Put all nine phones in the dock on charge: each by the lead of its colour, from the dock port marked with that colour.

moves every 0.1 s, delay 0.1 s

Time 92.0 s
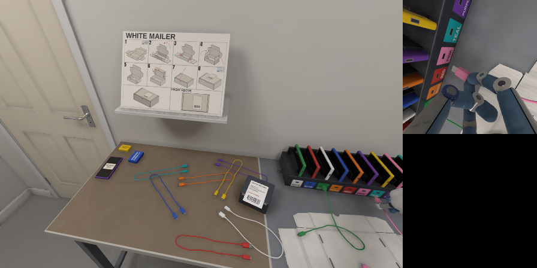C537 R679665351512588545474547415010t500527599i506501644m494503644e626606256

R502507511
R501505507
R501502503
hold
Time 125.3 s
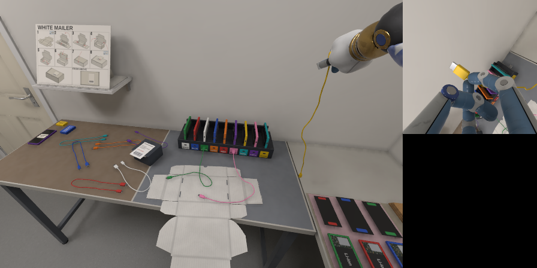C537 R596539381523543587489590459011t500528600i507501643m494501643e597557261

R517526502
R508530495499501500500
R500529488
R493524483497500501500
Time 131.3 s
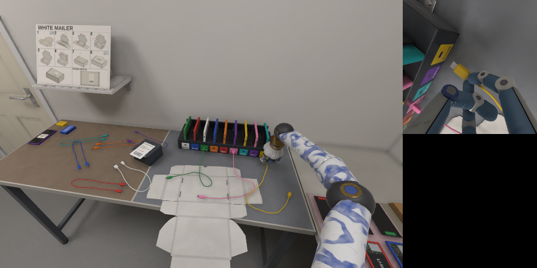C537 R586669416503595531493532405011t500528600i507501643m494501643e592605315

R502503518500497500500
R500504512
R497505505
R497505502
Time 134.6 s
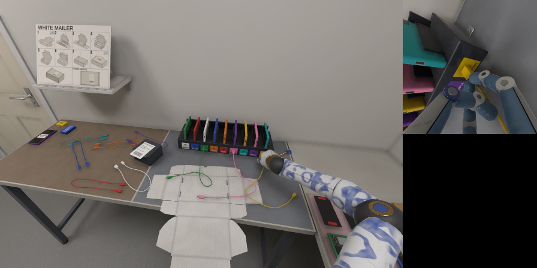C537 R586671424513558581491582443013t500528601i508503644m494503643e607607303

R503501515i497498499m503497499
R503501515
hold
R503502513t500500501
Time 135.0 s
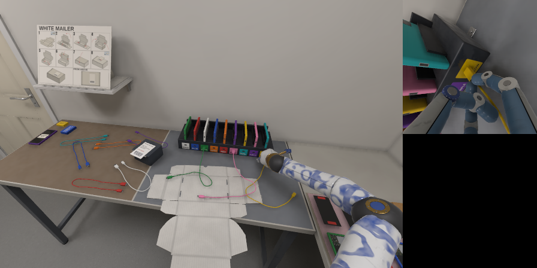C537 R586670426513558580491581443017t500528599i508508644m494508644e606607305

R503503510t500500502
R502503507
R502504503t500500502i498496499m502496499
R501503501m502496499
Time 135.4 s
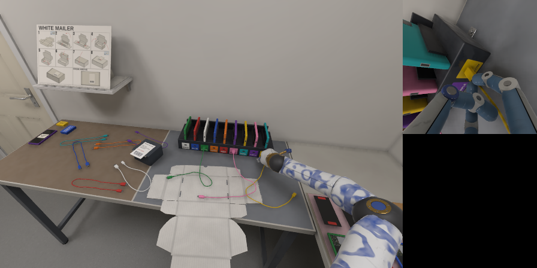C537 R586670425513558580491581443016t500528601i508507644m494507644e607606303

R501503501
Rt500499497
R501501502
Rt500500498
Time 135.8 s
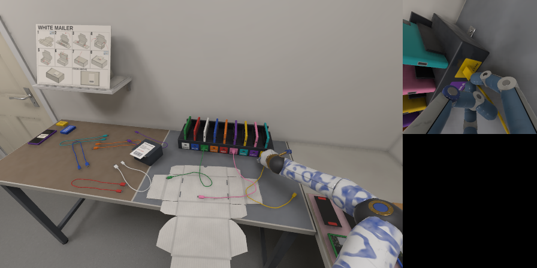C537 R586670424513558581491582443014t500527599i508505643m494505644e607607303

Ri506503499m493504500
Rt500500501m494503500
Rt500500501m494503499
Rt500500502i505503500m493504500
Rt500501502i502501502m494503502
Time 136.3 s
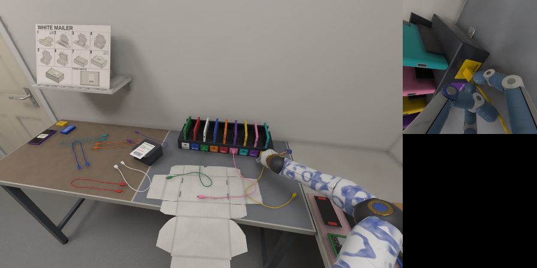C537 R586671424513557581491582443022t500528600i514508642m489508642e607607303

Ri499500502m498500503
Rt500500498i497498502m502498502
Ri498499502m503498502
Rt500499498m501499502
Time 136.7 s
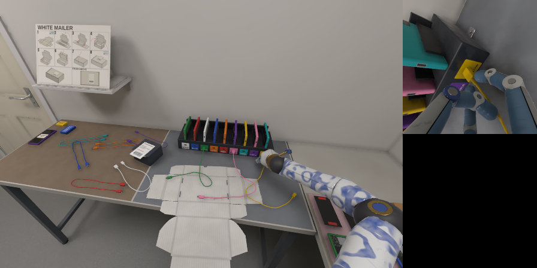C537 R586671424513557581491582443024t500528600i514508645m486508645e607607302

hold
Ri500500501
Rt500500501
hold
Rt500501502
R500496499t500501502
R500492497t500501502
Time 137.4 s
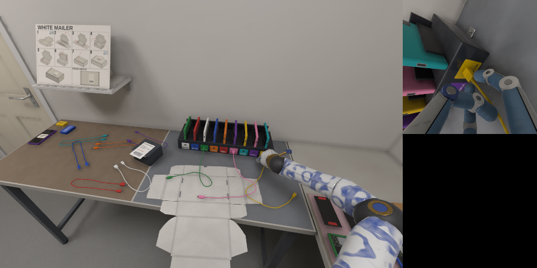C537 R586671424513557581491582443024t500528601i514508647m486508647e607607302

R499486492
R498482488
R497484488
R498488489
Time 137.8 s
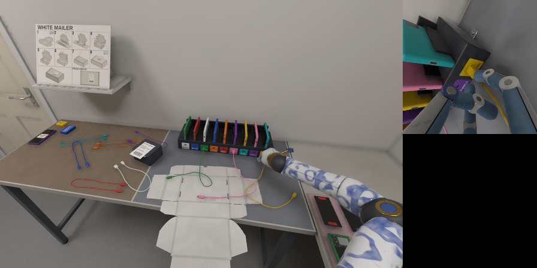C537 R585664420513557581492582443024t500529602i514508647m486508647e608601299

R499494494
hold
hold
hold
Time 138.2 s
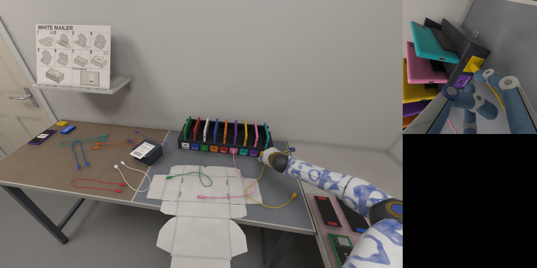C537 R585662418513557581491582443024t500529602i514508647m486508647e609600297

hold
R497500499499502501500
R489501498496506504500e491492508
R478502495492512507500e479481516
R468501489489519508500e466471523
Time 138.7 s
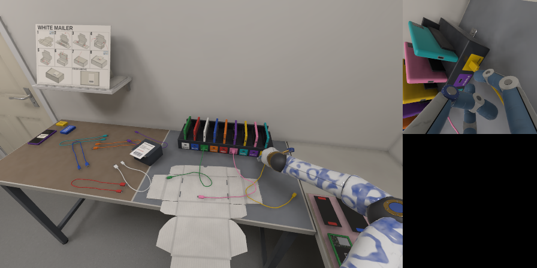C537 R582663418515561578485579441024t500529602i514508647m486508647e604596301

R460497480488525509500e454462525
R455490470487531508500e444457523
R451482458488536506500e436455518
R449473448490538504500e433456510
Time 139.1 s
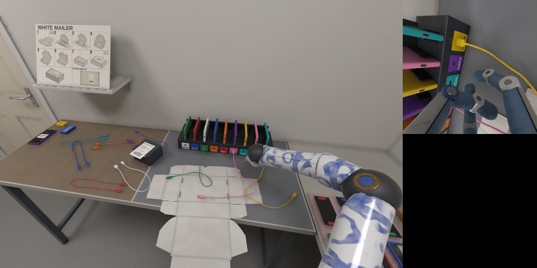C537 R566661407533575556452565441024t500529602i514508647m486508647e583579310

R450466442492538501500e434459501
R453463439494535499500e440465494
R458465442496531498500e450471489
R467470451497524498500e462479488
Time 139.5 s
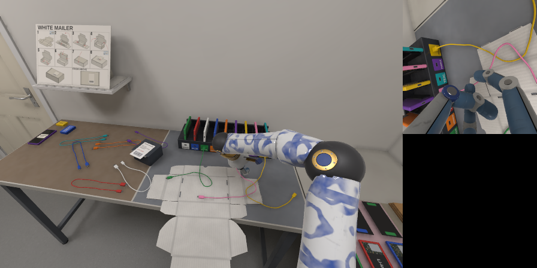C537 R547647381554579527427561468024t500529602i514508647m486508647e558563307

R477478465498517499500e475487491
R488488482498509499500e487494496
hold
R500500500499501500500
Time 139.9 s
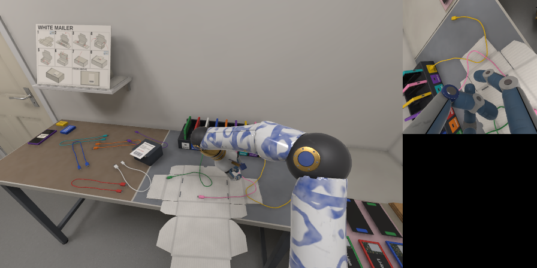C537 R539640369560579514423562482024t500529602i514508647m486508647e551559304

hold
hold
B499502500
B494506500
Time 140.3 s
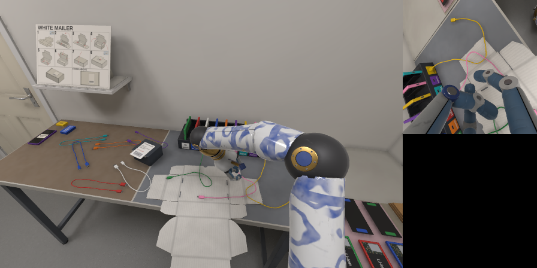C537 R539640369560579513423561483024t500529602i514508647m486508647e551559304

R499499499 B487513500
B480521500
B476526500
R499500500 B475528500
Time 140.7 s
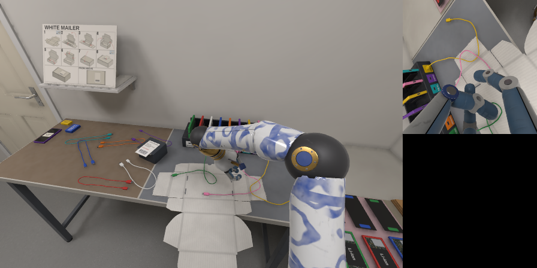C537 R539640368560579513423562483024t500529602i514508647m486508647e553559305

B475527499
B477524499
B482519500
B488513500
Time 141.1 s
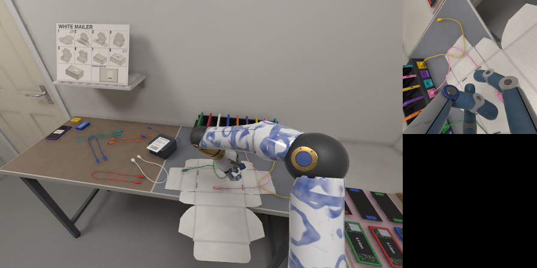C537 R539640369560579513423562483024t500529602i514508647m486508647e552559305

B495506500
B499504500
B501508500
B501515500
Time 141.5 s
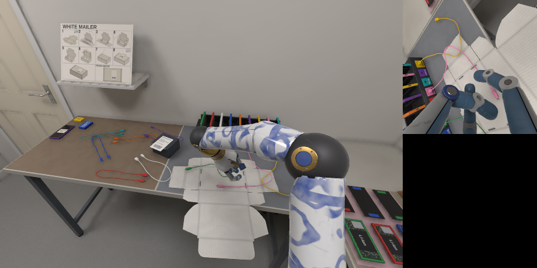C537 R538640368560579513423561483024t500529602i514508647m486508647e551559304

B501522500
B501527500
B501533500
B502538500
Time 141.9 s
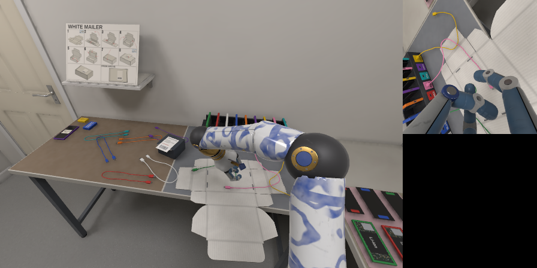C537 R538640368560579513423561483024t500529602i514508647m486508647e551559304

B502543500
B502546500
B502550500
B502551500
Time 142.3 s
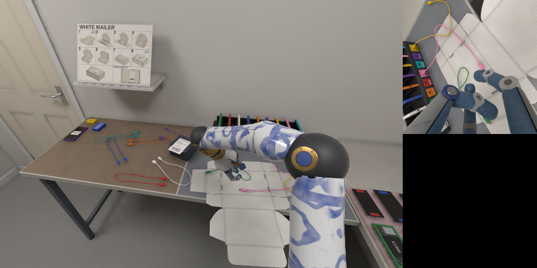C537 R539640368560579513423562483024t500529602i514508647m486508647e552559304

B502553500
B502554500
B502555500
B502555500
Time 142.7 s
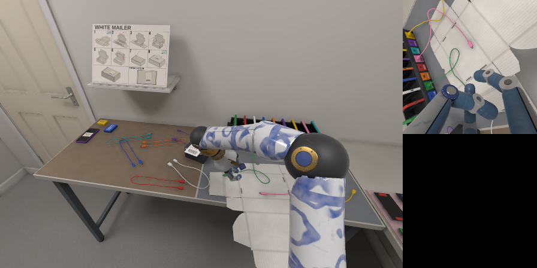C537 R539640368560579513423562483024t500529602i514508647m486508647e551559304

B503553500
B503550500
B502548500
B501544500
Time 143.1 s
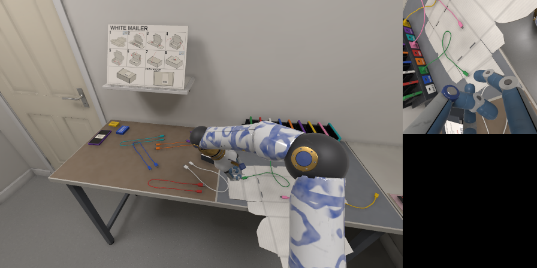C537 R539640368560579513423562482024t500529602i514508647m486508647e552559304

B501540500
B502536500
B502530500
B501524500
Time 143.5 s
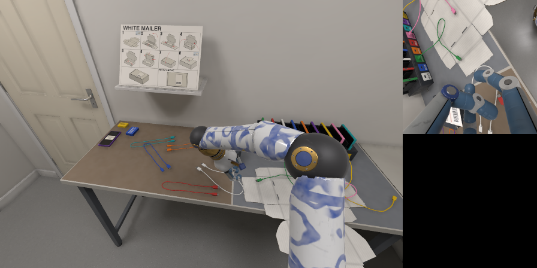C537 R539640368560579513423562482024t500529602i514508647m486508647e553559304

B501519500
B500513500
hold
B502504500
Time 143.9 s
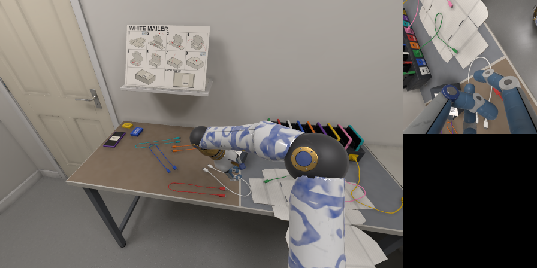C537 R539640368560579513423562483024t500529602i514508647m486508647e552559305

B506508500
B510516500
B514525500
B519532500
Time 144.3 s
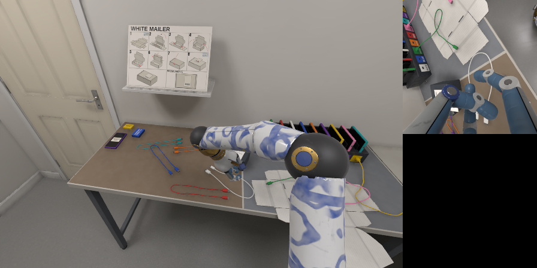C537 R538640369560579513423561483024t500529602i514508647m486508647e551559305

B523538500
B526544500
B529550500
B532554501
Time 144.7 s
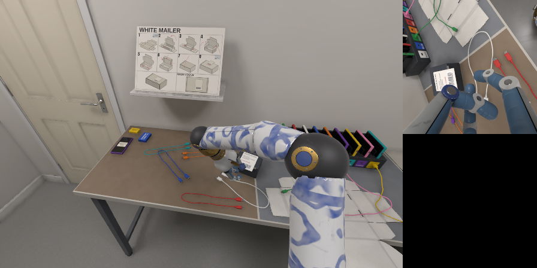C537 R539640368560579513423562483024t500529602i514508647m486508647e554559302

B534557501
B536559500
B536560499
B536560500
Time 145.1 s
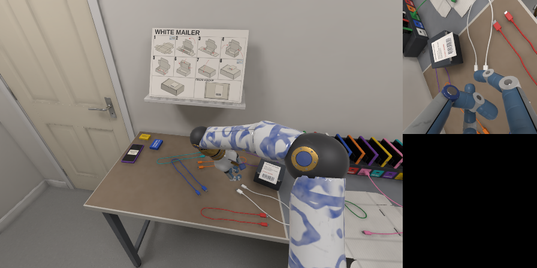C537 R539640368560579513423562482024t500529602i514508647m486508647e551559304

B536560500
B535557500
B533554500
B530550500
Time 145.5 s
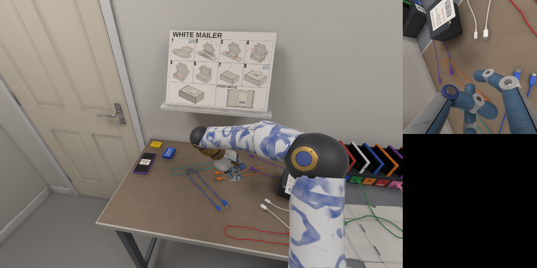C537 R539640368560579513423562483024t500529602i514508647m486508647e551559304

B526545500
B523539500
B519532500
B515525500
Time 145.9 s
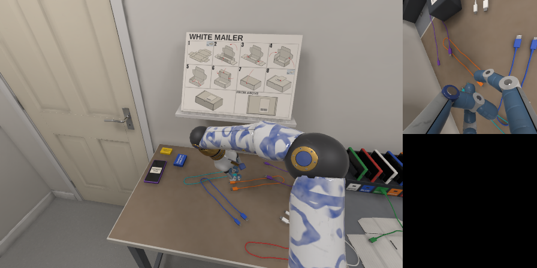C537 R539640368560579513423562482024t500529602i514508647m486508647e553559303

B510518500
B506510500
hold
hold
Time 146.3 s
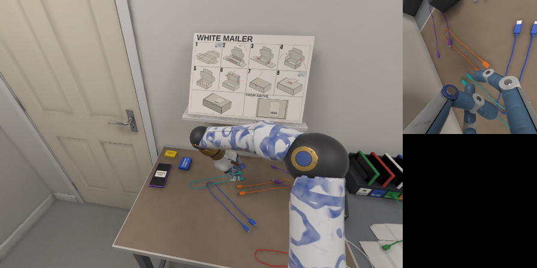C537 R538640368560579513423562483024t500529602i514508647m486508647e551559304

hold
hold
hold
hold
hold
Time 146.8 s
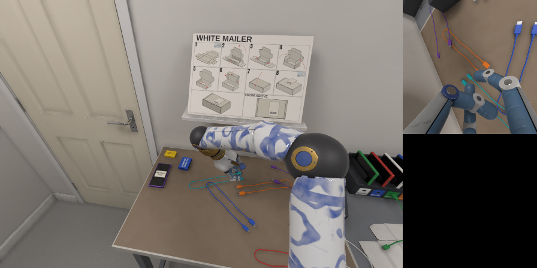C537 R539640368560579513423562483024t500529602i514508647m486508647e551559304

hold
hold
R500502501
R500509503498501501500e496504505
R499519506496502502500e490508509
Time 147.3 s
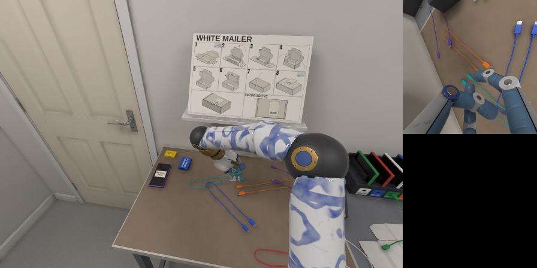C537 R538641369560579513423561482024t500529602i514508647m486508647e551560305

R499528510495502503500e484511513
R499534514494503503500e479515516
R499537518495503503500e473519518
R499537522e469520516
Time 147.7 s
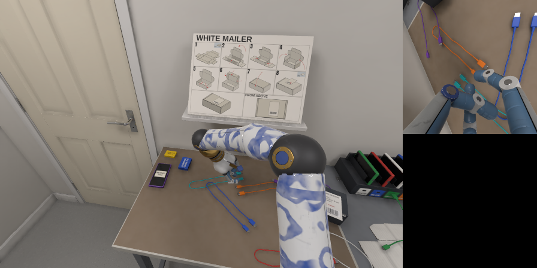C537 R538656374557582502420556481024t500529602i514508647m486508647e542567312

R500533526e466521514
R500525528503499499500e465520510
R499517529505498498500e465518507
R497509528506497498500e468516503
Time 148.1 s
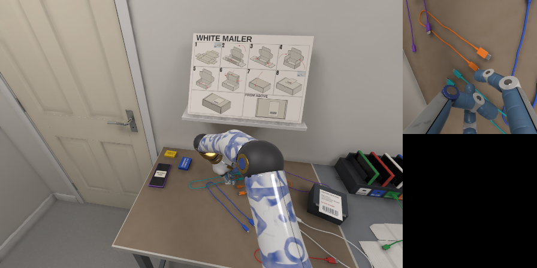C537 R538666384558582504420557482024t500529602i514508647m486508647e527576317

R496503525507496497500e474513501
R496500520506496498500e481508499
R497498512504497499500e488504499
hold
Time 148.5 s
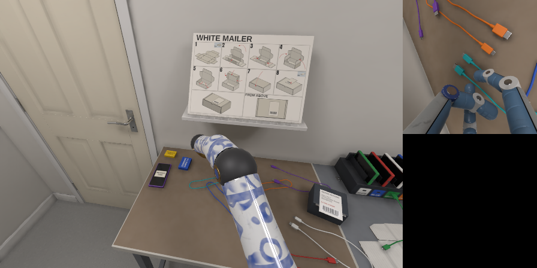C537 R537668394560579512423561482024t500529602i514508647m486508647e519580317

hold
hold
R504504504500499498500
R509509509501499496500
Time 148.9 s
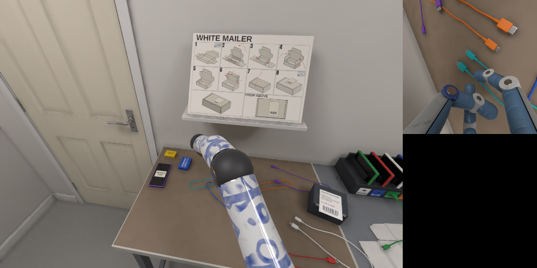C537 R536668395560579514423562482024t500529602i514508647m486508647e518581318

R513514513502498495500
R515516513502498495500
R511515508
R506512504500499499500
